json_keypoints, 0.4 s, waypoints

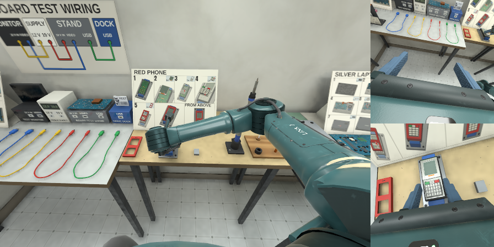R 536 -130 55, 64 -28 -72, -41 -91 0, 51. L 299 494 213, 79 -35 -50, -43 -90 -4, 110. Base. Head -22 38. Camera 109 -33 485, 73 -30 -61, -38 -93 0
{"right": {"points": [460.1, -96.5, 141.0, 550.8, -97.9, 54.9, 522.1, -162.5, 54.8]}, "left": {"points": [203.6, 536.7, 272.1, 270.7, 435.5, 209.8, 326.7, 552.7, 215.4]}, "base": [0.0, 0.0, 0.000], "head": [-0.388, 0.660]}

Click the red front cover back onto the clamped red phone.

{"right": {"points": [525.1, 23.0, 155.1, 620.0, 29.1, 69.5, 583.8, -51.8, 69.5]}, "base": [-0.2, -0.1, 0.000]}
